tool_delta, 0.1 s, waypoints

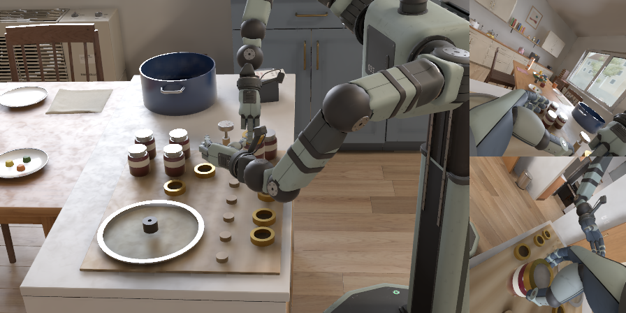R 7 849 1612, -7 100 1, -2 1 -100, 50, tips 14 8 105, 20 70 105, 6 69 105, -9 37 47. L -58 775 1447, 11 14 98, 99 0 -11, 76, tips 13 5 104, 18 -84 106, 3 -84 105, -10 -84 102. Base. Camera 1792, -2 49 87, 100 5 0

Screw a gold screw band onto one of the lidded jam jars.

R455479473496500451486t503541488i498478496m499479494r500499500 L499467559494500501499t500500500i500500500m500500500r500499500 B500500500
